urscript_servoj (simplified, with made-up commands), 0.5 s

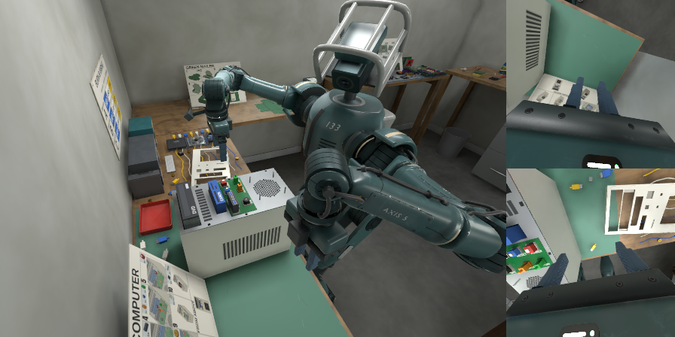R joints 108 28 -87 93 -73 100 68, 449 -90 292, 0 0 -100, -1 -100 0, 89. L joints 126 71 -101 99 106 -111 39, 400 390 326, 0 0 -100, -14 99 0, 27. Torso joints 340. Base. Camera 607 616 759, -30 -74 -60, -93 36 2
right: servoj([1.8793, 0.4828, -1.5184, 1.6293, -1.2778, 1.7471, 1.1859])
right: rq_move(50)
left: servoj([2.2030, 1.2325, -1.7697, 1.7339, 1.8523, -1.9297, 0.6725])
left: rq_move(193)
set_torso([0.340])
set_base([0.000, 0.000, 0.0000])

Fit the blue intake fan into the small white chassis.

right: servoj([1.8035, 0.8639, -1.5377, 1.8826, -1.3559, 1.7243, 1.0526])
right: rq_move(3)
set_base([0.000, 0.000, 0.0001])
